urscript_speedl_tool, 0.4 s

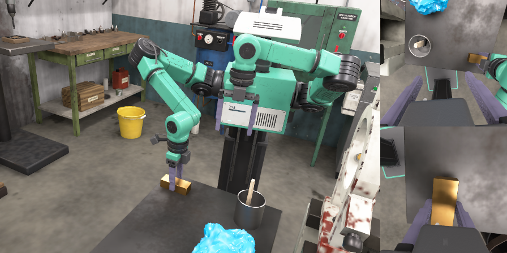R 6 623 872, 3 100 5, -42 5 -90, 41. L 158 367 799, 0 100 0, -98 0 20, 80. Camera 646, 4 42 91, 100 -9 0

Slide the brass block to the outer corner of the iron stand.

speedl(in_tool([-0.004, -0.036, 0.003, 0.00, 0.00, 0.00]), a=5) # right
rq_move(134) # right
speedl(in_tool([-0.001, 0.000, 0.000, 0.00, 0.00, 0.00]), a=5) # left
rq_move(0) # left
